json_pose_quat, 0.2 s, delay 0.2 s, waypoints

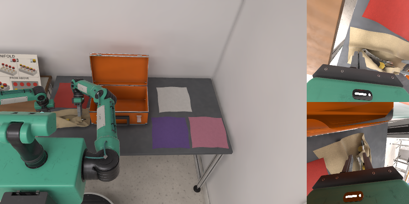R 603 14 50, -61 -2 -79, -79 -4 61, 31. L 581 209 68, -1 0 -100, 25 -97 0, 2. Base. Camera -331 -364 1329, 64 -8 -77, -3 -100 8
{"right": {"position": [0.603, 0.014, 0.050], "rotation": [0.230, 0.686, -0.652, -0.224], "gripper": 0.031}, "left": {"position": [0.581, 0.209, 0.068], "rotation": [0.002, 0.992, 0.126, -0.004], "gripper": 0.002}, "base": [0.000, 0.000, 0.000]}

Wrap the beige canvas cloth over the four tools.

{"right": {"position": [0.591, 0.013, 0.050]}, "left": {"rotation": [-0.001, 0.992, 0.124, -0.004], "gripper": 0.005}, "base": [-0.001, 0.001, 0.000]}
